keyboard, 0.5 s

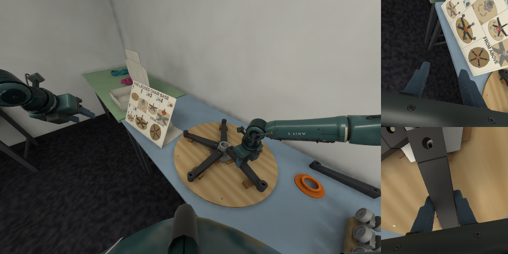R 237 504 345, 0 100 2, 91 -1 41, 32. L -396 274 383, -2 79 61, 96 -15 22, 48. Base. Camera 580, 0 64 77, 100 0 0

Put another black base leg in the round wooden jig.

R> a2 f10 s3 k1 x32
